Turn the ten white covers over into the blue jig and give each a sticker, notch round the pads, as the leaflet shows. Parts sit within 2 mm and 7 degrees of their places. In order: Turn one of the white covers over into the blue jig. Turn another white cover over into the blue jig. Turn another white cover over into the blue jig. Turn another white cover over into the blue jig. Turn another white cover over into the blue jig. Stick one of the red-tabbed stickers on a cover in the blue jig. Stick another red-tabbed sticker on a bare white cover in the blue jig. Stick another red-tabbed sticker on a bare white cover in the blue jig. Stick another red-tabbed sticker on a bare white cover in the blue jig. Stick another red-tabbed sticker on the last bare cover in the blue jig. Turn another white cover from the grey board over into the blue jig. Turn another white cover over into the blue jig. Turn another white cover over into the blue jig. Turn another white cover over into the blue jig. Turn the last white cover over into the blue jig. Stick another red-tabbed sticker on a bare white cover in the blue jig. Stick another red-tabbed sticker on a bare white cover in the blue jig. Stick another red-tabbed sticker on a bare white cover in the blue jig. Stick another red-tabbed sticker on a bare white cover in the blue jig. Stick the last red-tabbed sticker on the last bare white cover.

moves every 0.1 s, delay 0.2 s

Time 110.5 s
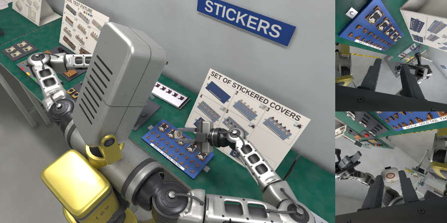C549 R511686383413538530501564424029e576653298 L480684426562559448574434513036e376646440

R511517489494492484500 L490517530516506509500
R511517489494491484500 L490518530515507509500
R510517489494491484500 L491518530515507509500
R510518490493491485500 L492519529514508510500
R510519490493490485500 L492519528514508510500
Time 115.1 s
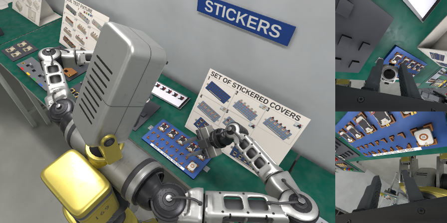C549 R518698377427566515531552420039e577647300 L478698442545580461583446486029e384644444

R490482511505508517500 L513484470484494492500
R490483511505507517500 L513485470484495492500
R489483510505506517500e499511498 L512486470483495492500
R489484511505506517500e499512500 L513487471483495492500
R489485511505506517500e499514500 L513487471483496492500
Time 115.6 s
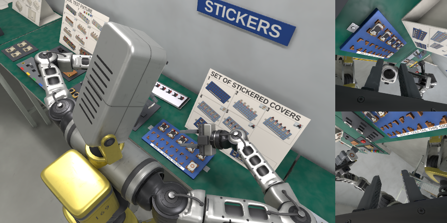C549 R512687383413538532500565424039e576653296 L485690425562558447574434513029e381647443

R489486511504505518500 L512488472483497493500e504506502
R490486511504504518500 L512489474483497493500e505505503
R490488511505504518500 L512490476483497493500
R489490510505503518500 L511491477483498493500
R490492509504502517500 L509493482484499494500
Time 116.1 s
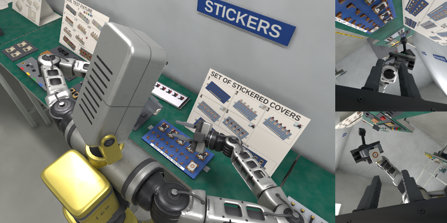C549 R506679389410505543471566431039e575661297 L492683410573530438562433541029e382651443

R492494508503502515500 L508495486486499494500
R494497506503502512500 L506497491489499495500
R495498504502501508500 L504499495492500497500
R497499502501500504500 L502500498
L500500499499500499500
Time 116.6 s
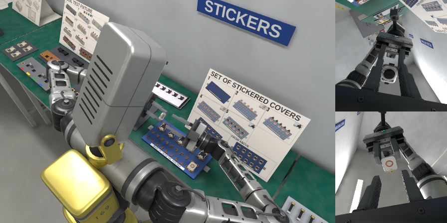C549 R501675393415476546449559437039e572675301 L497679401576504436554441560029e386659444

hold
hold
R498499501499501499500e498504498
R495498502499502498500e498504498
R493498504499501498500e499503502
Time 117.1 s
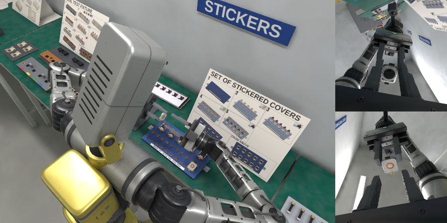C549 R500675394416472546447557438039e571677302 L498679400576500435553442562029e386661444

R492499506499501498500e498505506
R492500507
R493500506
R495500505
R497500503
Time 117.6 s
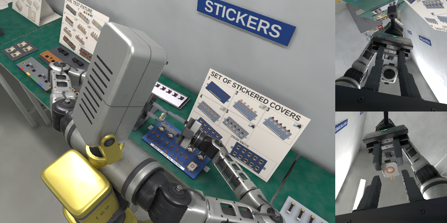C549 R497674396416475548447558438039e570679304 L498679400576500435553442562029e386661444

hold
hold
R500500500500500500488
hold
L500500499500500500507
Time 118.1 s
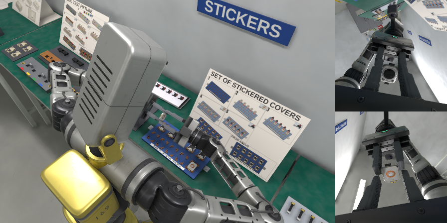C549 R495674398416476548447558438039e570680305 L498679400576500435553442562029e386661444

hold
hold
hold
R500500499 L499500501
R504500496500500498500 L494500505502500501500
R509500492499500495500 L490501510504500502500
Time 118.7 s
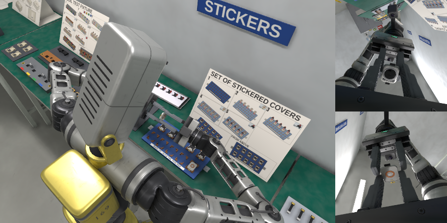C549 R495674398416476549447558438029e570680305 L498679400576500435553442562036e386661444

R510502491497499490500 L488501512509501503500
R508504491496498486500 L488503513513501505500
R508506492496498483500 L486505516516501507500
R508508492496498482500 L485507519517502507500
R509509492496497482500 L484508521517502507500
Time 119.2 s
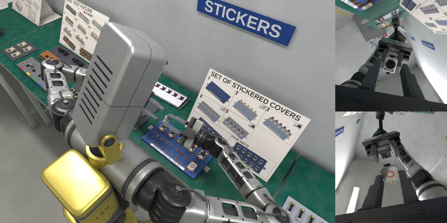C549 R499675394413489548457563435029e573672301 L492680405576512436556437554036e381656442

R508511491496496482500 L483509522517503507500
R508512491496496482500e504471499 L482510523517504507500
R507513492496495482500e503474503 L482510524517504508500
R507514492495494482500 L482511524517504508500
R507515492495494482500 L483512525516504508500
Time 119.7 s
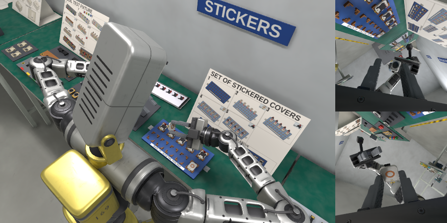C549 R504681389413523543483568429029e576656299 L483684417569542441567432529036e375650439

R507515492495494483500 L482512525516505508500
R506516492495493483500 L482513525516506508500
R507517493495493483500 L483513525516507508500
R506517493494492484500 L483514525515507509500
R506517493494492484500e498483519 L483515524515507509500
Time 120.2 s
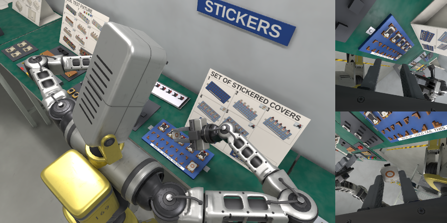C549 R507689385421555529514562423029e577646303 L473691431556569453578438502036e373648437

R506518493494492484500e497482520 L483515523515507509500
R505519493493491484500 L483516523514507510500e505496503
R505519494493491485500 L484516522514508510500e506495503
R505520494493490486500 L486517521514508510500e508497505
R504520494492490486500 L487517520513508511500e509499506
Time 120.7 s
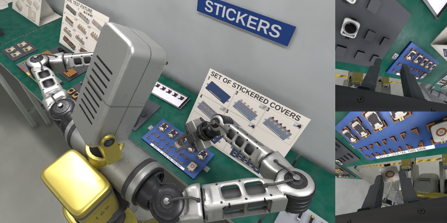C549 R511699381439579510543544421029e576637313 L463699444536588469586456476036e375647439

R504520495491490486500 L487518518513508511500e510499506
R503521496491490486500 L489519515512508511500e509500506
R502520497492491488500 L491517512511508511500e512500507
R502518498493492490500 L494516509510507510500e513498507
R501515498494493492500 L497513505508506507500e509499505
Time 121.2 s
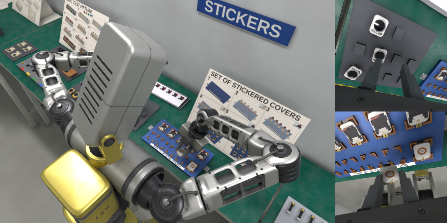C549 R513710378463592487566517427029e571633330 L456709454514598488587482454036e379646442

R501511499496495494500 L499509502505504505500
R500505500498497497500 L499505500502502503500
hold
L500500500
R500500500
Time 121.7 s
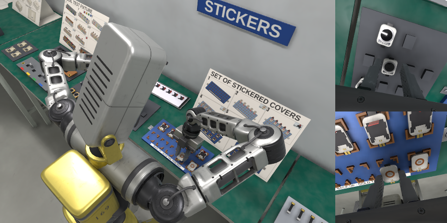C549 R514717377477594475575500434029e566633341 L454715457500600500583500444036e384646444

R500501500 L500501500
R500504500 L500507500
R500507500 L500512500
R500507500 L501512500
R500506500 L500510500
R500504500 L500507500
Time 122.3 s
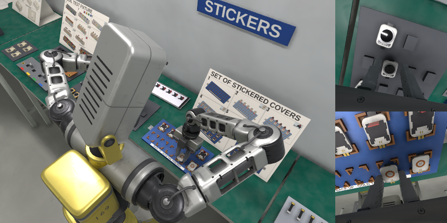C549 R514719377477594475576500434029e566634341 L454718457500600500583500444036e385647445

R499503500 L500505500
hold
R500501500
R500501500500500500507 L500500500500500500491
hold
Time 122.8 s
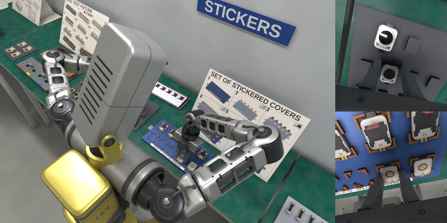C549 R514721377477594475576501434029e566635342 L454722457500600500583500444036e385648445

hold
hold
R500499500500501500500 L500499500
R500493500501502501500 L500493500499499499500
R500486500503503503500 L501487499497497496500
R500483500505505507500 L503483495494495493500
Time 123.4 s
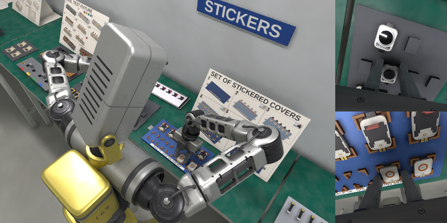C549 R514721377477594475575501434036e566635342 L454722457500600500583500444029e385648445

R499483502507508511503 L506482492491493491500
R498483503509509513500 L509482488489492490500
R498482503509510513500 L511481485488492489500
R498481503508510514500 L513481481487492489500
R497481504507509515500 L515482479487492489500
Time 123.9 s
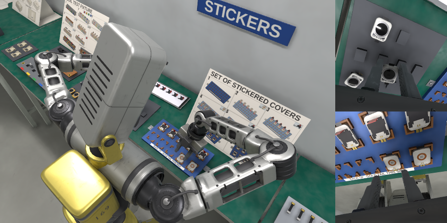C549 R513712378461591489566519427039e572635329 L457713454514598488587481455029e380647442

R497481505507509515500e506509472 L516482478487492490500
R496481506507509515500e504508475 L517482477486492490500
R496481506507509516500 L518483476486492490500
R496481506506509516500 L518483476486493491500
R496481506506508516500 L519483475485493491500
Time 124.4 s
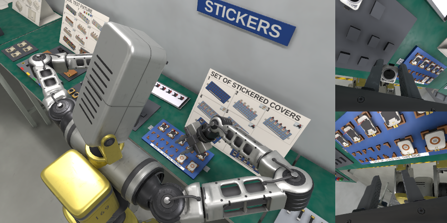C549 R512702381437577511542545421039e576640312 L465702442537587468586455476029e376648439

R496482506506507517500 L519484474484493491500
R495482506505507518500 L519484474484494491500
R495482507505507517500 L519485474485495491500
R495483507505506517500 L519485474484495492500
R494484507505506518500 L519485474484495492500
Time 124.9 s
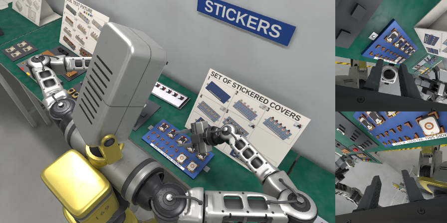C549 R509691384419552529513563423039e577649301 L476693428556568452578438503029e375649439

R495484507504506518500 L519486475484495492500e507501505
R494485507504504518500 L519487475483496493500
R494486508504504518500 L518488476483496493500
R493487508504504519500 L518489477483497493500
R493488507505503519500e496521504 L517489479483498492500
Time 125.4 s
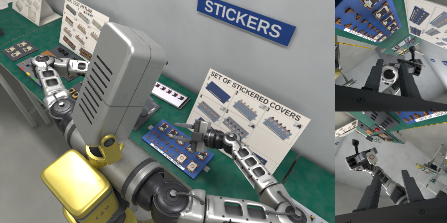C549 R506682388411520541482568429039e576658297 L486685414569542441567432531029e378650441

R493489508505502518500 L515491480483498493500
R493492508504502517500 L513494484484498494500
R493494506503501516500 L510496488486499494500
R494497505502501512500 L507497492489499495500
R496499504502501509500 L505498495492500497500
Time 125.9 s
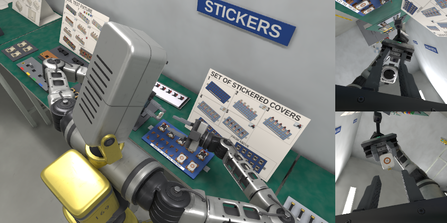C549 R502676392412485546456562436039e573671300 L495680402575512436557438555029e384657444

R498499502 L502499498496500498500
hold
R500500500500500500500
hold
R500500500
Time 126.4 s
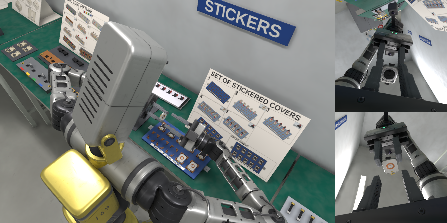C549 R501675394416472546447557438039e571677302 L498679400576500435553442562029e386662444

R497499500499501499500
R495498501498502498500
R493498504498502498500e500502501
R491499507498501498500e498506505
R491500507e497507507
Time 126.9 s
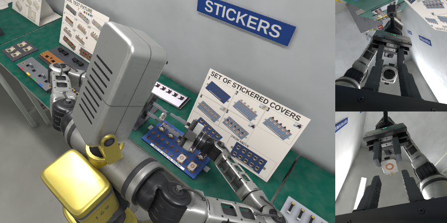C549 R499674394416474548446557438039e571677301 L498679400576500435553442562029e386662444

R493500506e497507507
R495500505
R497500503
hold
R500500500
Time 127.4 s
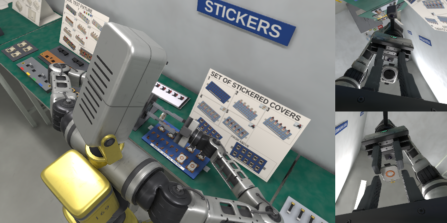C549 R495674398416476549447557437039e570680305 L498679400576500435553442562029e386662444

R500500500500500500488
hold
hold
hold
L500500500500500500507
hold
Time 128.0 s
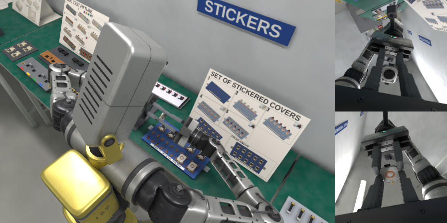C549 R495674398416476549447557437029e570680305 L498679400576500435553442562029e386662444

hold
hold
R501500499 L499500501
R504500496500500499500 L495500504499500502500
R507499493500500497500 L490500508499500505500
R507500493499500494500 L488501509499500510500
